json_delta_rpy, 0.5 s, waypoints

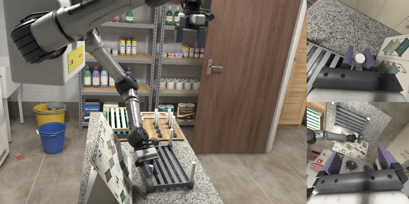R 511 76 1436, 1 2 -100, 69 -72 -1, 94. L 402 -44 898, 40 -72 -57, -87 -49 0, 27. Base. Camera 364 -1010 1567, 2 94 -34, 100 0 7

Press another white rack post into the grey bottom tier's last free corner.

{"right": {"position": {"x": -0.1, "y": 0.0, "z": -0.2}}, "left": {"position": {"x": -9.1, "y": 19.2, "z": 15.7}, "rotation": {"roll": -0.1, "pitch": 0.1, "yaw": 0.5}, "grip": 0.36}, "base": {"forward": -0.1, "left": 0.2, "turn_left": 0.0}}
